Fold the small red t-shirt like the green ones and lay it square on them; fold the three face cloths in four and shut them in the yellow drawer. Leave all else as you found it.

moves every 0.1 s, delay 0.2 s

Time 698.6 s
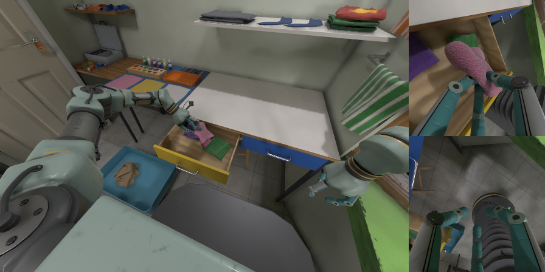C548 R595614292500600500462500407037t500474647i524513647m477514647e639541239 L487632380566572479569431479009t500527646i505502648m495503648e413560338 E522548

L491506493
L490507492
L489507492
L489508492
L489507493
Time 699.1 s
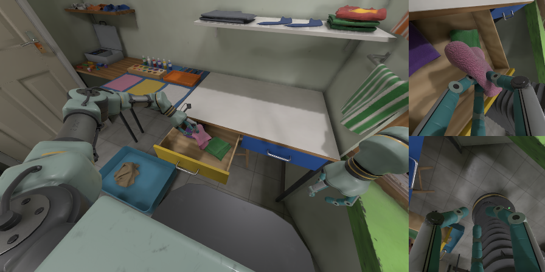C548 R595614292500600500462500407037t500474647i524513647m477514647e639541239 L484635377566572479569431479009t500527646i505502648m495503648e411561336 E522548

L490508493
L491509494
L493511495e501502499
L494511497501500501500e503503501
L495512498501500502500
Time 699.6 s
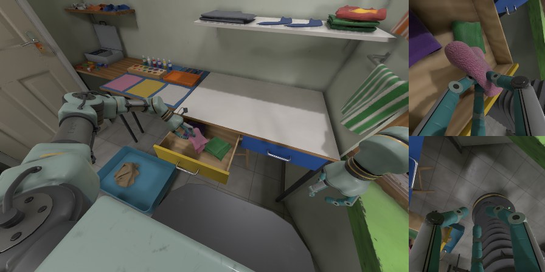C548 R595614292500600500462500407037t500474647i524513647m477514647e639541239 L479639375566572479569431479009t500527646i505502648m495503648e407563334 E522548

L496512498
L496513498
L495512498501500502500
L493511500501500503500
L491508501501500504500
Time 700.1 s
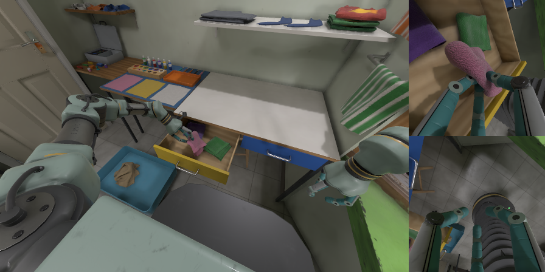C548 R595614292500600500462500407037t500474647i524513647m477514647e639541239 L477646374565573480570432478009t500527646i505502648m495503648e408565334 E522548

L489508502502500504500
L488507502502500504500
L488507503502500505500
L488507503501500505500
L489507503501500505500
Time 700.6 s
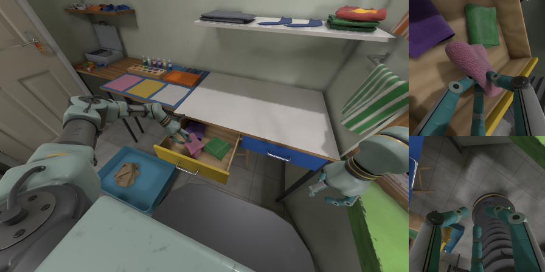C548 R595614292500600500462500407037t500474647i524513647m477514647e639541239 L472650375560578481574437476009t500527646i505502648m495502648e408566334 E522548

L489507503502499505500
L490508502502500506500
L490508502503500507500
L491509502502500508500i471513477
L491509502503500508500
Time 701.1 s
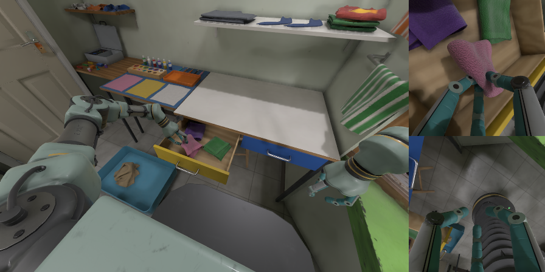C548 R595614292500600500462500407037t500474647i524513647m477514647e639541239 L467655377553583483579444475008t500526645i505501648m495502648e409566334 E522548

L492509502503500508500
L492510502503500509500
L494510502503500510500
L495511501503500511500
L497510500504500510500
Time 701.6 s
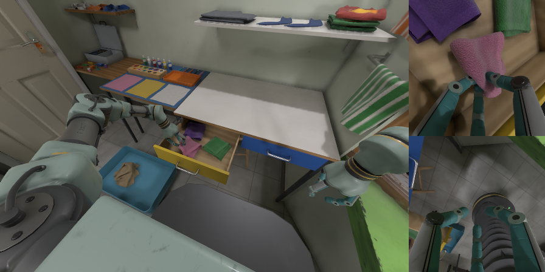C548 R595614292500600500462500407037t500474647i524513647m477514647e639541239 L463660379542590487586456473008t500526645i505501648m495502648e411565336 E522548

L498509500503500509500
L497506500503500506500
L498504500502500505500
hold
hold
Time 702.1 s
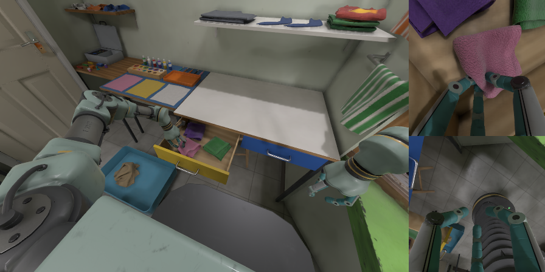C548 R595614292500600500462500407037t500474647i524513647m477514647e639541239 L461665379529595491591469471007t500525645i505500648m495501648e414564338 E522548

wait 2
Lt500506501
Lt500517503
Lt500517503
Lt500516501
Lt500511499
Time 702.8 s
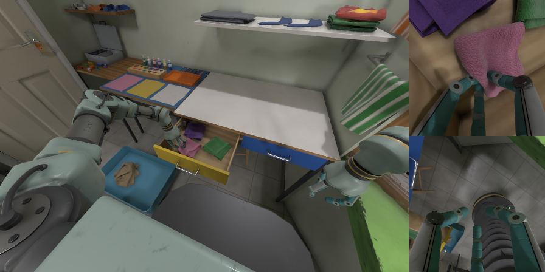C548 R595614292500600500462500407037t500474647i524513647m477514647e639541239 L461665380528596492591471471011t500529645i505502648m495503648e415564338 E522548

hold
hold
hold
hold
L498496499501500502500
L496494500501500504500e502496501
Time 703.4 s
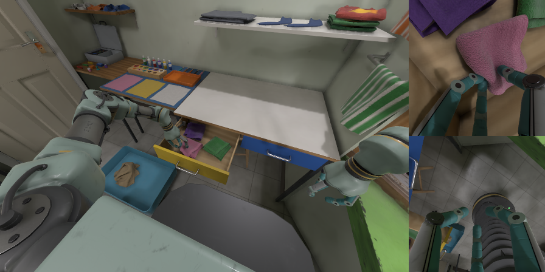C548 R595614292500600500462500407037t500474647i524513647m477514647e639541239 L461665380528596492591471471032t500550646i505509646m495510646e415564338 E522548

L494490502502500506500e501494501
L493488502502500507500e501492501
L493485502502500506500e499492501
L493484502502500505500e497494500
L496484501501500502500m529504480
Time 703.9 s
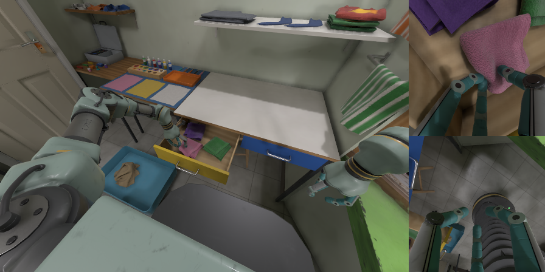C548 R595614292500600500462500407037t500474647i524513647m477514647e639541239 L459664380523597493593476471032t500550646i505509646m495510646e415562338 E522548

L498483501500500500500
L500483499499500498500
L502483499499500497500
L503482499499500496500
L504483499499500496500
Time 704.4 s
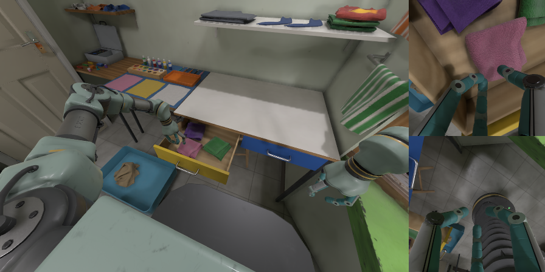C548 R595614292500600500462500407037t500474647i524513647m477514647e639541239 L457656381518598494594481471032t500550646i505509646m495511645e412558337 E522548

L504483498498499495500
L506484498498498495500
L507484498498497495500
L508485498499497495500
L508485497499497495500
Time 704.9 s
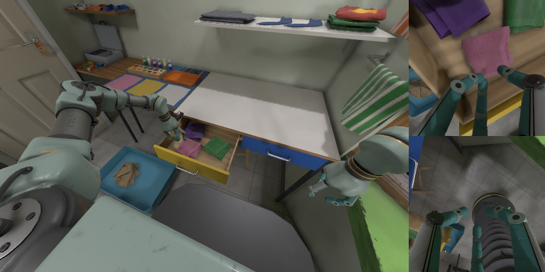C548 R595614292500600500462500407037t500474647i524513647m477514647e639541239 L459649381525596493592474472032t500550646i505509646m495511645e409555336 E522548

L508485497499497495500
L509485497498498494500
L508485498498498494500
L507487498499498495500
L506488498499498496500
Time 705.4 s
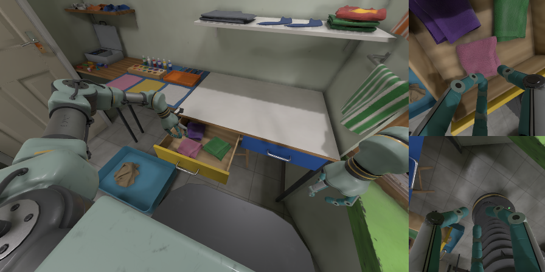C548 R595614292500600500462500407037t500474647i524513647m477514647e639541239 L463643380533594492591466477032t500550646i505509646m495511645e406554335 E522548

L505491498500498497500
L503493499
L502496499500499499500
hold
hold
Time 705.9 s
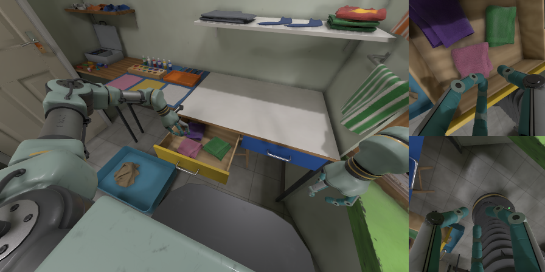C548 R595614292500600500462500407037t500474647i524513647m477514647e639541239 L466638380539592492589460480032t500550646i505509646m495511645e405553334 E522548

hold
R492501504502501502500
R483504510503502505500
R472507518504502508500
R465509523505503510500
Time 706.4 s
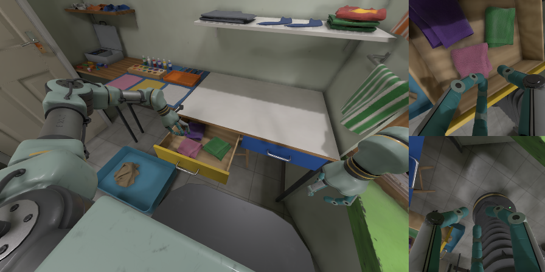C548 R594614293499600501462501408037t500474647i524513647m477514647e639541239 L466638380540591492589460481032t500550646i505509646m495511645e405553334 E522548

R461510526506503511500
R460510527507503512500e491518525
R460510527507503512500e492518523
R460510526507503512500
R460511526507504512500
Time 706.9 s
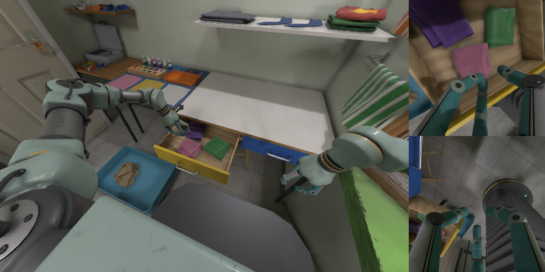C548 R577619305483598510458502409037t500474647i524513647m477514647e637548249 L466638380540591492589460481032t500550646i505509646m495511645e405553334 E522548

R460510526507503512500
R460510526507503512500
R460510526507503512500
R460511526507504512500
R460511527507504512500
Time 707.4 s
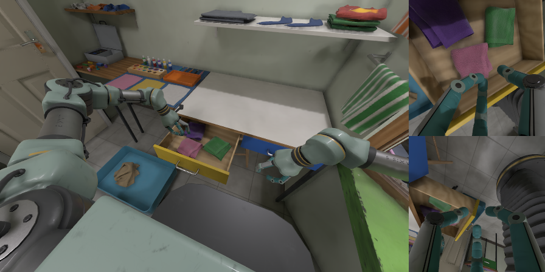C548 R558624317466592520453502412037t500474647i524513647m477514647e632558259 L466638380540591492589460480032t500550646i505509646m495511645e405553333 E522548

R460511526507503512500e481530518
R460511526507503512500e479529518
R460510526507503512500
R461511526507503512500
R465509523506503511500
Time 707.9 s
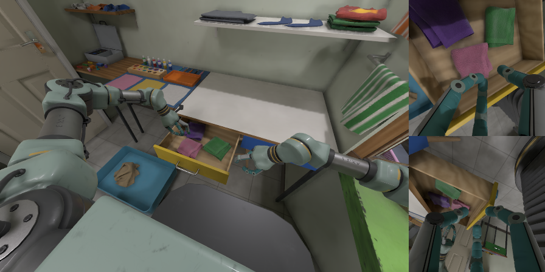C548 R539630330451581531448502415037t500474647i524513647m477514647e624572267 L466638380540591492589460481032t500550646i505509646m495511645e405553333 E522548

R470508519505503509500
R477505514504503507500
R484504509503502505500
R492501505
hold
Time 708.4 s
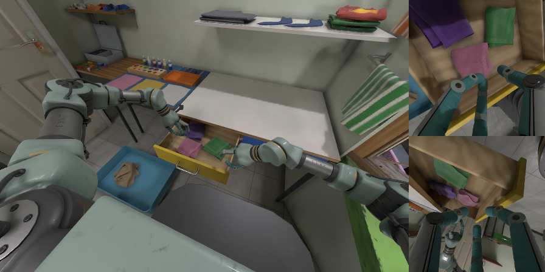C548 R524634340441571539444500417037t500474647i524513647m477514647e614585272 L466638380540591492589459481032t500550646i505509646m495511645e405553333 E522548

R499498499501500500500
hold
hold
L503502496501502503500t500496501i488495495m512494495
R501499499 L506506493502504506500t500495500i500488501m500487501
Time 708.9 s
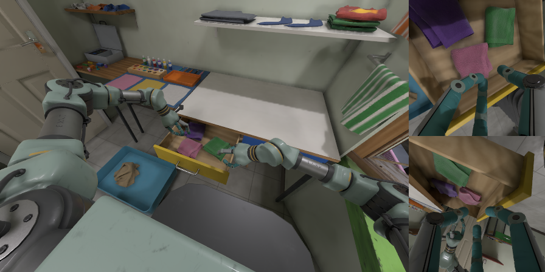C548 R523634341440569541444500417037t500474647i524513647m477514647e612587273 L466638380540591492589459481032t500550646i505509646m495511645e405553333 E522548

L509511489503507510500i501489501m500488501
R501499499 L511515486504508513500t500496500m500492500
L512518485505509514500t500496500
L512519486505509514500t500496500e528502513
L511519487504508512500t500495500e525508511
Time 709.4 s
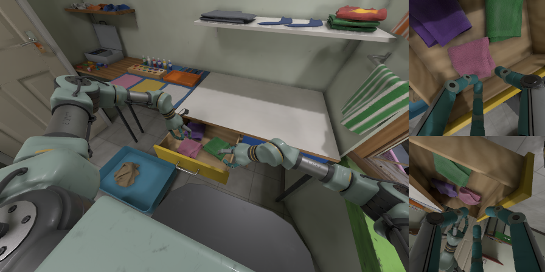C548 R523634341440569541444500417037t500474647i524513647m477514647e612587273 L469643376527596492592472471023t500545647i507498647m493499647e409552336 E522548

Re500497502 L511520487503506511500t500495500i498500499m502500499e523510509
L509519488503505508500t500495500
L508517491503503506500t500495500
L505514493502502503500t500495500m502500500
L504510495501501502500t500495500
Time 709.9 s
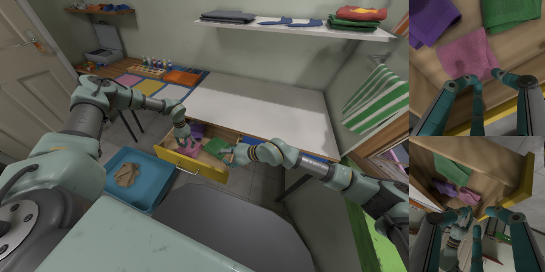C548 R523634341440569541444500417037t500474647i524513647m477514647e612586273 L473653371509599496591490460019t500538647i507498647m493498647e419554340 E522548

Lt500495500i498500500m501499500
Lt500495500
Lt500495500i497500499
Lt500495500m502499499
Lt500495500i497501499
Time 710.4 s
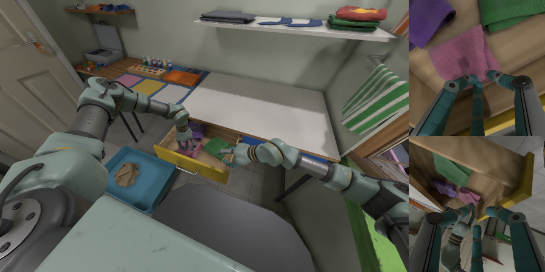C548 R523634341440569541444500417037t500474647i524513647m477514647e612586273 L474657370507600497591493459014t500530647i507497648m493498647e422556341 E522548

Lt500495500
Lt500495500
L500499499t500495500
Lt500495500
Lt500495500
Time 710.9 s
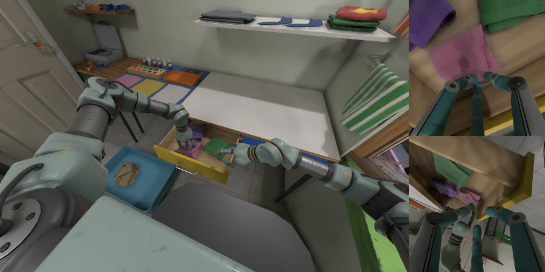C548 R523634341440569541444500417037t500474647i524513647m477514647e612586273 L474657370507600497591493459009t500523647i506497648m493497647e422556341 E522548

Lt500495500
Lt500495500
Lt500495500
Lt500495500
L500500498t500495500
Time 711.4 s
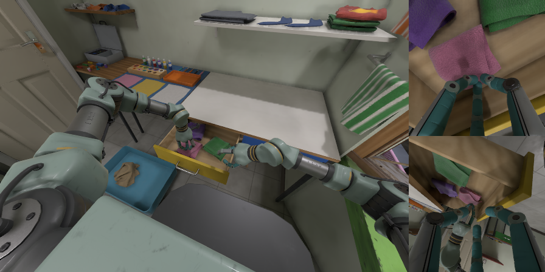C548 R523634341440569541444500417037t500474647i524513647m477514647e612586273 L474657370507600497591493459004t500515647i506497648m492497647e422556341 E522548

L500502497t500495500
L500506497t500495500
L500507497t500494500
L501507497t500498499i495502498m504501498
L503505497t500496497i493504496m508504496
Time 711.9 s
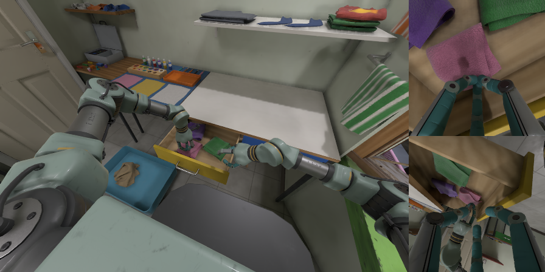C548 R523634341440569541444500417037t500474647i524513647m477514647e612586273 L474659370507600497591493459000t500509647i506497648m492497647e422557341 E522548

L505504497t500496497i492506496
L506503497t500488494i483510489m517509490
L506502497t500482490i475515482m524513483
L505501497t500480488i473516478m526514480
L504500497
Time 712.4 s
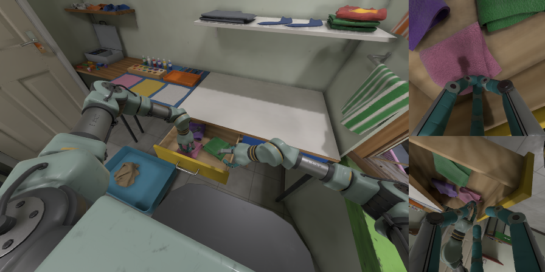C548 R523634341440569541444500417037t500474647i524513647m477514647e612586273 L476661369507600497591493459000t500508647i505497648m494498647e424559341 E522548

L504499498
L505498498
L505497498
L506496498
L506495498
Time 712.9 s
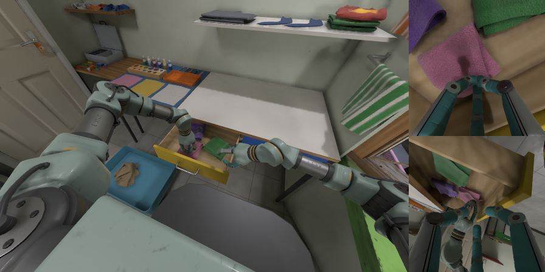C548 R523634341440569541444500417037t500474647i524513647m477514647e612586273 L477662368507600497591493459000t500507646i504497648m494498647e425559342 E522548

L506494498
L505493498
L504491499
L502489499
L501489499
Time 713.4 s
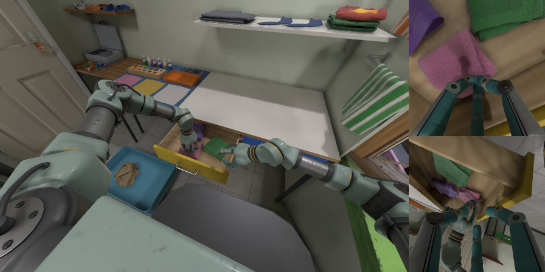C548 R523634341440569541444500417037t500474647i524513647m477514647e612586273 L480660368507600497591493459000t500507646i504497648m494498647e427558342 E522548

L500491498
L501493498
Li475514479
Lt500484490i479512483m522511484
L500498499t500491494i487508490m514507491
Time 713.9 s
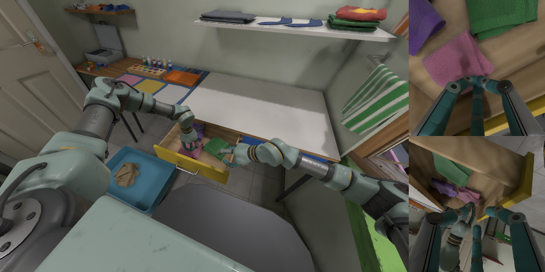C548 R523634341440569541444500417037t500474647i524513647m477514647e612586273 L480657368507600497591493459000t500507646i504497648m494498647e426556342 E522548

Lt500498498i496503496m505502497
L500498499
Li496503497m504502497
Lt500497498
hold
L501498499
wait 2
R501498498 L500497499
R507495492499499497500 L498492499500499499500
R514491485497498495500 L495484499499498497500
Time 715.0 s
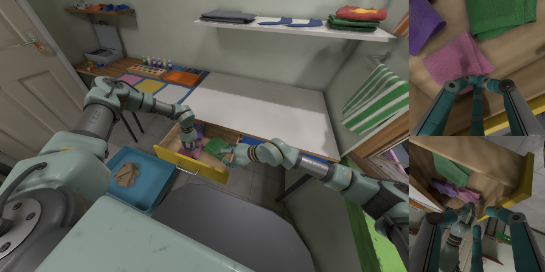C548 R523634341440569541444500417037t500474647i524513647m477514647e612586273 L481656368507600497591493459000t500509646i506497647m493498647e426556342 E522548

R523487476494497491500 L491475498498496495500
R529484470493497489500 L488470496498495494500
R530485468492497487500 L483472493498494493500
R529487469492496487500 L478478488497494493500
R527490471492496488500 L473484483497493491500
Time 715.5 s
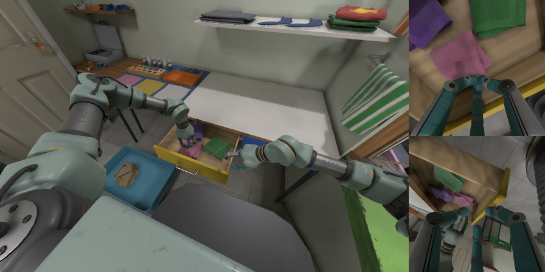C548 R530630334446577535446501416037t500474647i524513647m477514647e618579271 L478649368512599496592487463000t500509646i506497647m493498647e419552340 E522548

R527492472493497489500e512471494 L471489480497492489500
R526494472494497490500e512477491 L472496480497490487500t500496499
R527495471495497491500e512480488 L475503483497490486500
R527497470495497492500e513483485 L479508486497489485500
R529498470495497492500e512485484 L481508488497489484500
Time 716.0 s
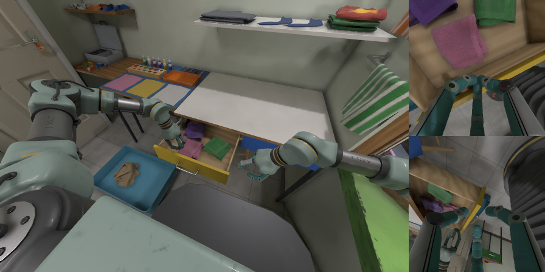C548 R545626320461589523451501413037t500474647i524513647m477514647e625565268 L466642360530595494592469477000t500509646i506497647m493498647e399552330 E522548

R529496470495498491500e512483484 L481503488497488484500
R528494470495497491500 L478498486498488485500
R527493471495497491500 L475499482498488485500i496503497
R526495471495497491500 L474502480499488485500i494504497
R526497471495496490500 L474508480499488485500t500497498i494502497
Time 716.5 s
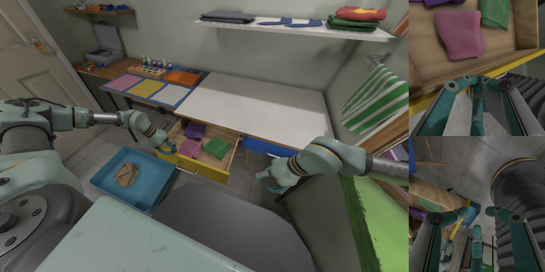C548 R558625306473595514455501411037t500474647i524513647m477514647e631558260 L457644355553585498585447494000t500509647i509499648m494498646e383557316 E522548

R526499471495496489500 L477513483501488485500
R527501471495496489500 L484522488501488486500i495502497
R526503470495496490500 L490529494501489488500
R525506471496497491500 L497532499501491491500
R523509473496498492500 L500530503501493494500
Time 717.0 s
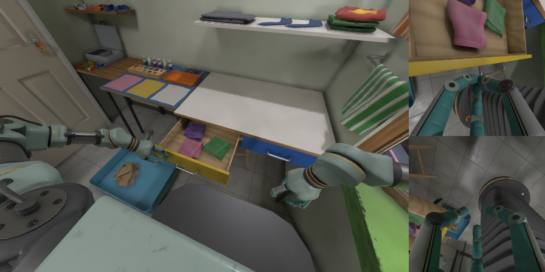C548 R571625293488599506460501408037t500474647i524513647m477514647e635551254 L448650348570570510570429509000t500509646i507498647m494497646e374560302 E522548

R518509479497500493500 L502523504
R513507484498500495500 L503516503501498498500
R507504490499500497500 L502508502
L501502500501499499500
hold
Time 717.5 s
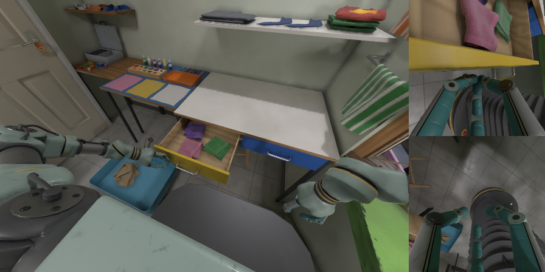C548 R579629283499600501462500407037t500474647i524513647m477514647e637550247 L448662350575565516563424514000t500509646i507498647m494497646e376569304 E522548

hold
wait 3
R501500499
L500499499
hold
R501499499 Li495501497
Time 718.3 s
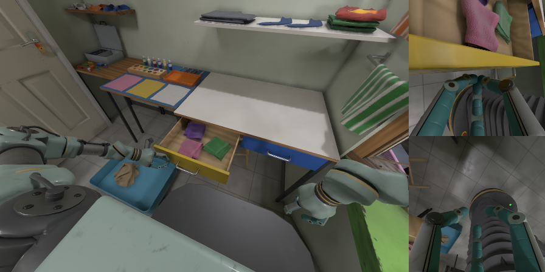C548 R580629283500600501462500407037t500474647i524513647m477514647e638551247 L448662350575564517563423514000t500509646i507498647m494497646e376570304 E522548

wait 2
L502498504500499500500
L505498509500498499500
L507498516500497499500
L509499520501496499500
L510499525502495499500
